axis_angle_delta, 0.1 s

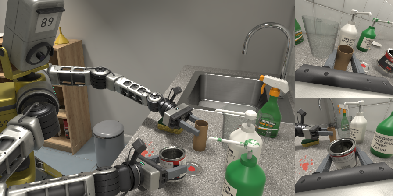R 357 -455 69, 96 18 -21, 22 -96 17, 71. L 529 -349 76, 34 -93 -15, -94 -34 0, 43. Camera 52 -932 531, 39 82 -42, 90 -43 0

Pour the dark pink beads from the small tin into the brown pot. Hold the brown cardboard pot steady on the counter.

right position: -0.9 -0.6 -1.8; rotation: 1.00 0.07 0.00 8.1; gripper: 6.9
left position: 0.0 0.0 0.0; gripper: 4.1
